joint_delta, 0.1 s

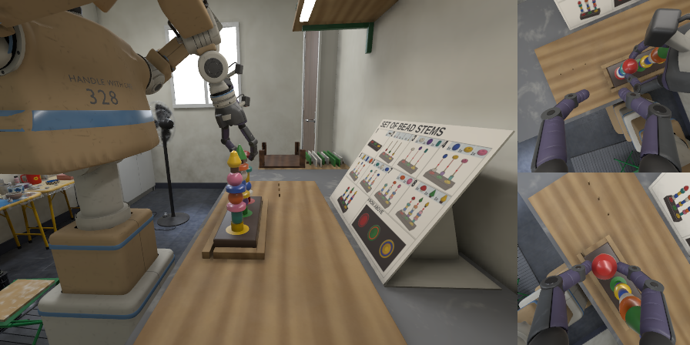R joints 113 -7 -106 94 -54 3 -130, 381 75 181, 22 32 -92, 82 -57 0, 33, tips 0 -24 146, 0 25 146. L joints 137 29 -107 137 -64 9 -91, 350 162 272, 37 -14 -92, -35 -94 0, 44, tips 0 31 146, 0 -30 147. Torso joints 507. Base. Camera 465 -577 300, -6 97 -25, 100 6 -2

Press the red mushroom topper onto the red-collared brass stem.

R493499496501503492500485t500519493i500470488 L500500500500500500500499t500500500i500499500 B500500500
